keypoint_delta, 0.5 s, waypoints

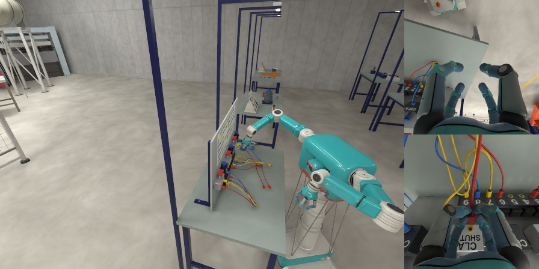R 361 1018 1549, -25 96 8, -88 -19 -44, 13, tips 0 -9 121, 9 0 122, 0 17 122, -16 0 123. L 556 910 802, -21 98 2, 65 15 -75, 44, tips 0 28 123, 29 0 123, 0 -29 123, -29 0 123. Base. Camera 1230, -1 48 88, 100 2 0

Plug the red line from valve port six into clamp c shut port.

R492504504488497497510501508t500526479i463500464m500461466r541500464 L500500500503501496497499503t500500500i500500500m500500500r500500500 B500500500
